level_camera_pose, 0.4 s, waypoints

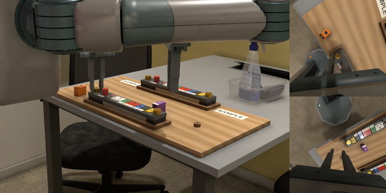R 91 332 1144, 0 100 0, -11 0 99, 34. L -169 421 1422, 0 100 0, 92 0 39, 24. Camera 497, 1 30 95, 100 -2 0
R523583536500600500489500599034 L458605605500600500592500539024

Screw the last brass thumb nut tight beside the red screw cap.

L458605605500600500578500438018
